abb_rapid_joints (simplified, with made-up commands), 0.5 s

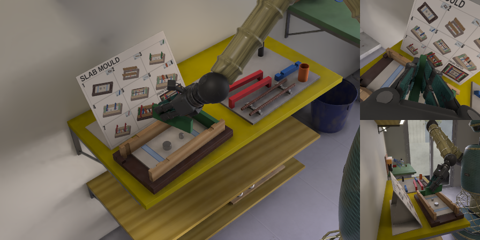R joints 134 6 55 113 67 53 109, 732 169 152, 75 12 -66, 16 -99 0, 14. Torso joints 403. Base. Camera -64 958 1141, 50 -54 -68, -77 -63 -7
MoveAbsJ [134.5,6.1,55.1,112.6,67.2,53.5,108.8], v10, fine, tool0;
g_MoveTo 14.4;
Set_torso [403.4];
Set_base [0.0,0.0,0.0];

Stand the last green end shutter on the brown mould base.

MoveAbsJ [130.3,-7.2,59.4,94.4,84.8,63.2,107.0], v300, fine, tool0;
g_MoveTo 0.0;
Set_base [-0.1,0.0,0.0];
